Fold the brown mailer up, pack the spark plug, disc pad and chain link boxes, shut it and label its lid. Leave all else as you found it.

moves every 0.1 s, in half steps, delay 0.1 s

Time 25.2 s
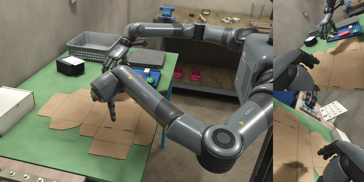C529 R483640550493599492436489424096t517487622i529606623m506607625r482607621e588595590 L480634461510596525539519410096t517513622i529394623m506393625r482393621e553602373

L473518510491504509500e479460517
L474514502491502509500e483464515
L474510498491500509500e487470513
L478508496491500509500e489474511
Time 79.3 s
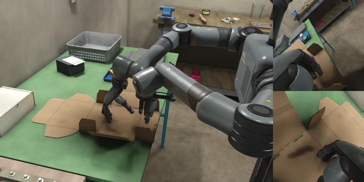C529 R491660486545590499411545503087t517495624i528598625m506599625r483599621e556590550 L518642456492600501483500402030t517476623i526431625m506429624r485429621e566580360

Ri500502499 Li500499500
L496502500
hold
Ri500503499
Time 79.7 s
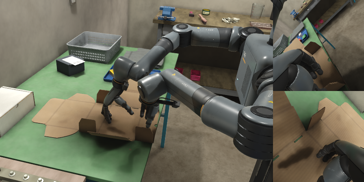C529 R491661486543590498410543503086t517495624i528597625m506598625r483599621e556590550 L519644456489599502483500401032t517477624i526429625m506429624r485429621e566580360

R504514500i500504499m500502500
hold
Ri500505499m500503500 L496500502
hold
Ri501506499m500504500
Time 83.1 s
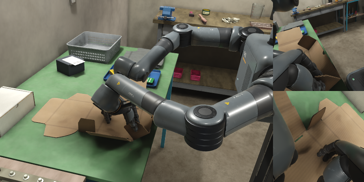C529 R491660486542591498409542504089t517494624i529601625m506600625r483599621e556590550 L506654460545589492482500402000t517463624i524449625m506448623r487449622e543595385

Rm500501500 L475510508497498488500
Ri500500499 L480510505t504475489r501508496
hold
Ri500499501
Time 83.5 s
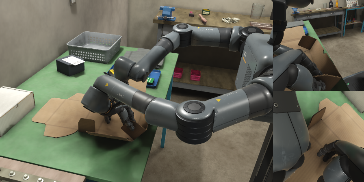C529 R491661486542591498409542504090t517494624i529601624m506600624r483599621e556590550 L503654461550586491482500402000t517462624i524449625m506447623r487448623e541597390

Ri500498501
hold
Ri500497501m500500501 L488510503t502477491i499512495m500503499
L478512504t502479492i499511496m500502499
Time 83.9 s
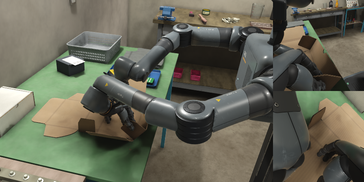C529 R491661486542591498409542504090t517494624i529601624m506600624r483599621e556590550 L503654461550586491482500402000t517462624i524449625m506447623r487448623e541597390

Ri500496501 L472516506t502480492
L472520506t501481493i499511496
L473522506i499510496m500502499
Ri500497501 L478524504t501481493i499509496
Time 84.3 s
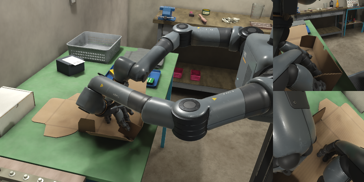C529 R490661486542591498409542504088t517494624i528599625m506599625r483599621e556590550 L499656461550586491482500402000t518463624i524449625m506447624r487448622e539598395

L484522505i499508497m500501499
Ri500499500 L486522503t500481493
L490518501
L494514502i499507497
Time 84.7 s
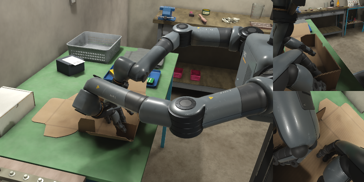C529 R490661486542591498409542504087t517494624i528597625m506599625r483599621e556590550 L495658462550586491482500402000t518464624i524450625m506448623r487449622e537600399

Ri500501500
Ri500502500
hold
R504492502 Li500506498m500500501
R500452500i500502499 L498510500
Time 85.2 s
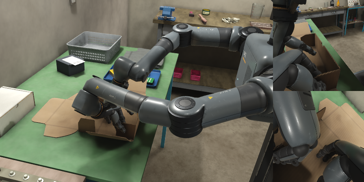C529 R491660486543590498410543504088t517494624i528598625m506600625r483599621e556589550 L495659462550586491482500402000t518464624i524450625m506448623r487449622e537600400

R516432495498502496500e503460512 Le500502498
R555450488m500499500
R571492489m500499499
R557532492
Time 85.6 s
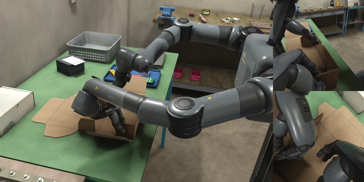C529 R496650484544590498411544504088t517494624i528599624m506600625r483599621e557584554 L495659462550586491482500402000t517463624i524449625m506447624r487449622e537600399

R530550494
R504544498
R490532501
R492522503
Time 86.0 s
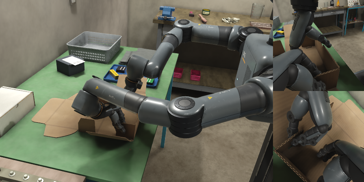C529 R504659483545589497411545504090t517492623i528599624m506599624r483599621e558588556 L495659462550586491482500402000t517463624i524449625m506447624r487449622e537600399

R496520504t500505501
R496522504t500508502
R496520504t500511502
Rt500513503i500501500 Lt501482494m500501499r501508496
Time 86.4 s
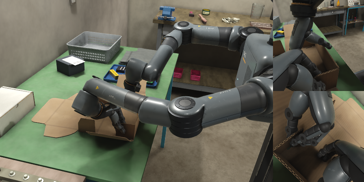C529 R503660483544590497410544504096t517486621i528598625m506598624r483599621e558589556 L495659462549587491483500402000t517463624i524449625m506447624r487449622e537600400

Rt500515503
Rt500513503m500501500
R498520504t500514503i500502500m500502500 L500506500
Rt500514503
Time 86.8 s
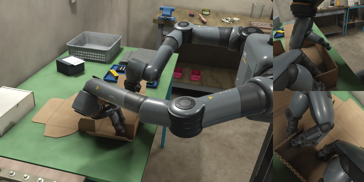C529 R503661483544590497410544504091t517490622i528597625m506598624r483599621e558589556 L495659462549587491483500402000t515463624i524449625m506447624r487449622e537600400

L500504502t502491498i500503499r500504498
Rt500516504i500503500 L500502502t501500500i500501500r500499500
Rt500516504 Lt500501500i500499500m500499500
Rt500516503i500504499 L498502500t501501499i500497500m500498500r500498500
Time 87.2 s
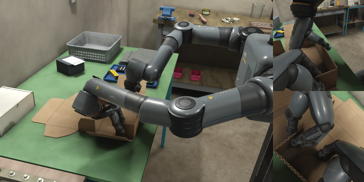C529 R503660483544590497410544504090t517491623i528597625m506599624r483599621e558589556 L495659462549587491483500402000t515465624i524449625m506448623r487449622e537600399

Rt501516503m500502501 L496500500t501501499m500496500r500497500
R496520504t501516503 Lt501502499i500497500m500496500r500497500
Rm500501501 L494500504t501507500i501487501m500491501r499490500
Ri500502499 L494498502t501511500i502484500m500488501r499485500
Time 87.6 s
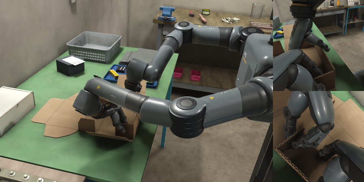C529 R503660483543590497410543504089t517494624i528600625m506600625r483599621e558589556 L496658462549587491483500402005t516467623i524446625m506444623r487446622e538600399

Rm500501500 L494480500501500508500t501508500m500489501r499489500
Ri500501499 L492454495504502522500t500504500r499492499
Rt501516503i500500499 L488442495506502532500e516458445
Rt501516502i500499500 L480444499508502535500e515460455
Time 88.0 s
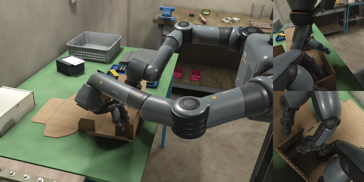C529 R503660483543590498410543504090t517493623i529601624m506600624r483599621e558589556 L495651462539592493482500402028t517476624i526431625m506432625r486432621e540594391

Rm500500501 L456460503508500535500e505474480
Rt501516502i500498501 L427484507506500532500e495490508
L407500511506500530500e486500531
Rt501513502 L399506513508500531500i500501500e481504543
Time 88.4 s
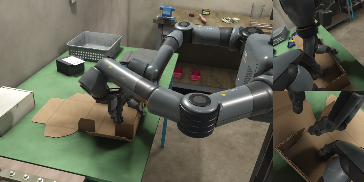C529 R503660483543590498410543504087t517497624i528600624m506600625r483599621e558589556 L486644462516599497481500402029t516476624i526430625m506431625r485431621e540590389

L397508513508500533500e483504545
Rt500512502m500499500 L399510513506500532500
L421510510504500524500
Rt500511502 L458508505501500512500
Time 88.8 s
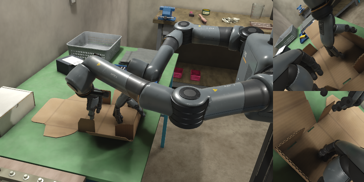C529 R503660483543590498410543504086t517496624i528599624m506599624r483599621e558588556 L462644466490599502481500402028t516476624i525431625m506431625r485431621e536592402

L486506501
Rm500500501
hold
hold
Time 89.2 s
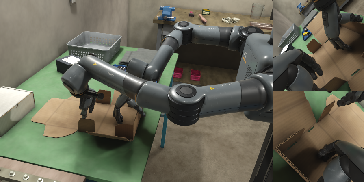C529 R503660483543590498410543504087t517495623i528598625m506599624r483599621e558589556 L459644466486599502481500402028t516476624i525431625m506431625r485431621e536592402

L494506502
L492508501
L490510501
hold
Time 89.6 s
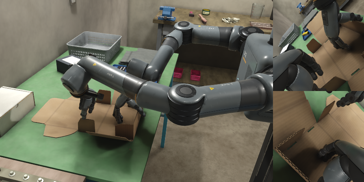C529 R503660483543590498410543504087t517495623i528598625m506599625r483599621e558589556 L459645466486599502481500402028t516476624i525431625m506431625r485431621e535592403

hold
hold
L492534503502498504500t500495500i499506500m500505500r500504500
L489560507502498506500
L490562505502500504500t500495500i499506500m500505500r500504500
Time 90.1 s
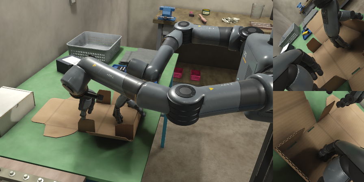C529 R503660483543590498410543504087t517495624i528598625m506599625r483599621e558589556 L458647466485599503482500402026t516475624i525432625m506432625r485431621e536593403

Rt501512503 L488548503t500495500i499507500m500505500r500504500
L490534501t500496500i499506500m500505500r500504500
L492522501t500496500i499507500m500505500r500504500
Rt501516503 L494514502t500495500i499507499m500505500r500504500
